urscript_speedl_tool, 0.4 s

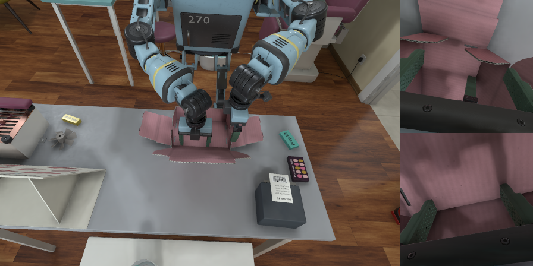R 8 658 446, 0 100 0, 100 0 -3, 88. L 139 564 464, 0 99 11, -3 11 -99, 109. Base. Camera 693, 3 80 60, 100 -4 0

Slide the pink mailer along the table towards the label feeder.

speedl(in_tool([0.099, -0.010, -0.013, -0.01, -0.16, -0.02]), a=5) # right
rq_move(51) # right
speedl(in_tool([0.000, 0.000, 0.000, 0.00, 0.00, 0.00]), a=5) # left
rq_move(1) # left
set_base([0.000, 0.000, 0.000])
